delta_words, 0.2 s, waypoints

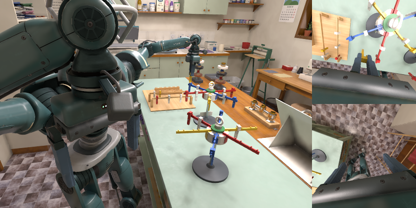R -81 221 247, -1 100 0, -70 0 -72, 110. L 236 349 1180, 0 100 0, 18 0 -98, 16. Base. Camera 1511, 1 44 90, 100 -3 0

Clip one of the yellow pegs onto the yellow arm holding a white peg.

R right 0 L right 27 down 1 near 62 tipaway 0 close 16 B500500500
